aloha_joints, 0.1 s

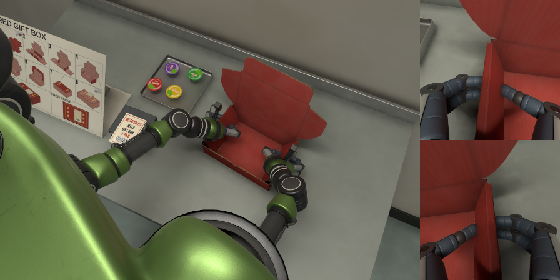R joints -3 0 74 64 -49 41, 592 -109 28, 70 9 -71, 6 -100 -7, 25, tips 0 -26 130, 12 15 130, -12 16 130. L joints -6 -4 78 62 -40 48, 577 117 28, 71 1 -71, 8 -99 7, 25, tips 0 23 128, 12 -18 130, -12 -19 130. Torso joints 763. Base. Camera 59 -251 1147, 34 30 -89, 62 -79 -2
[-0.107, -0.065, 1.367, 1.078, -0.693, 0.831, 0.20, 0.000, 0.023, 0.128, 0.012, -0.018, 0.130, -0.012, -0.019, 0.130, -0.058, 0.005, 1.294, 1.111, -0.860, 0.708, 0.20, 0.000, -0.026, 0.130, 0.012, 0.015, 0.130, -0.012, 0.016, 0.130, 0.763, 0.000, 0.000, 0.000]

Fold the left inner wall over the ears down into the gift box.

[-0.113, -0.073, 1.386, 1.007, -0.682, 0.846, 0.08, 0.000, 0.003, 0.114, 0.012, 0.000, 0.120, -0.012, -0.004, 0.121, -0.066, -0.005, 1.313, 1.059, -0.839, 0.700, 0.08, 0.000, -0.001, 0.113, 0.012, -0.003, 0.119, -0.012, 0.001, 0.121, 0.763, 0.000, 0.000, 0.000]
